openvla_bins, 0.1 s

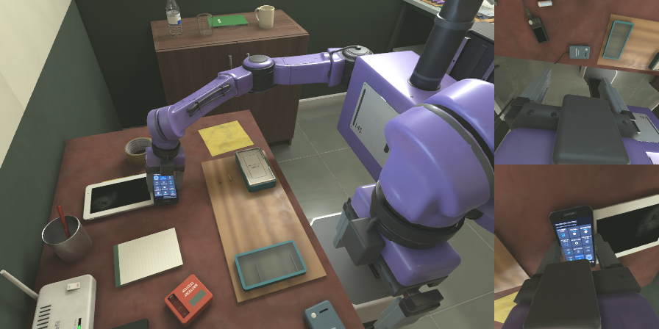R -234 57 818, -21 74 64, -93 6 -37, 66. L 143 136 350, -1 71 71, -23 -69 69, 94. Base. Camera 643, 1 -71 -71

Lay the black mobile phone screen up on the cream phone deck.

128 125 125 128 128 128 149 128 128 128 128 128 128 255 128 128 128
